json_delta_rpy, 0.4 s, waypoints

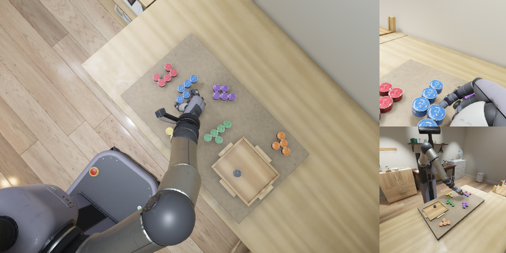R 542 -76 74, 11 57 -82, 98 -20 0, 30, tips 13 9 105, 12 66 105, 5 36 54, -9 35 49. Base. Camera 381 -213 998, 11 8 -99, 61 -79 1

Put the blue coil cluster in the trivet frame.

{"arm": {"position": {"x": -9.2, "y": -59.2, "z": 17.5}, "rotation": {"roll": 0.4, "pitch": 0.0, "yaw": -19.2}, "grip": 0.19, "thumb": {"thumb_x": 0.8, "thumb_y": 12.3, "thumb_z": -1.0}, "index": {"index_x": 2.1, "index_y": -10.7, "index_z": -0.9}, "middle": {"middle_x": 0.0, "middle_y": 0.5, "middle_z": -0.4}, "ring": {"ring_x": 0.0, "ring_y": 0.8, "ring_z": -1.7}}, "base": {"forward": 0.1, "left": -0.1, "turn_left": 0.0}}
